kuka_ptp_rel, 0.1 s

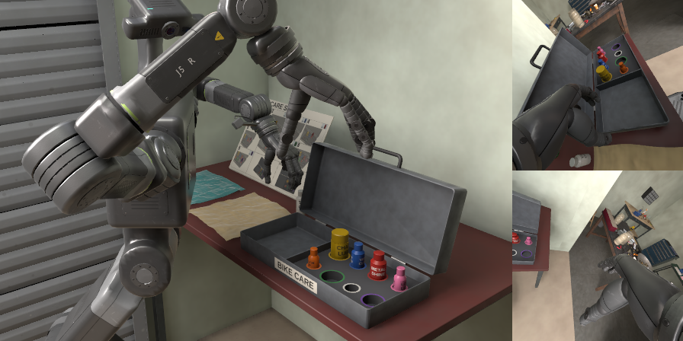R joints 30 110 14 102 111 -90 16, 314 -447 488, 0 0 -100, 100 0 0, 96, tips 15 -12 123, 21 106 124, 4 106 125, -13 107 122, -28 104 102. L joints 47 93 -52 143 80 -48 16, 294 241 169, -5 -5 -100, -78 63 0, 67, tips 15 -6 125, 24 -88 126, 6 -88 126, -10 -40 66, -21 -39 59. Torso joints 304. Base. Camera 206 -1221 736, 1 94 -34, 100 -2 -2

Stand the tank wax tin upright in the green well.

R: PTP_REL {A1 -0.10, A2 -0.01, A3 -0.02, A4 0.05, A5 -0.04, A6 0.09, A7 0.04}
L: PTP_REL {A1 2.30, A2 3.98, A3 -3.80, A4 -2.26, A5 5.85, A6 2.36, A7 -7.20}
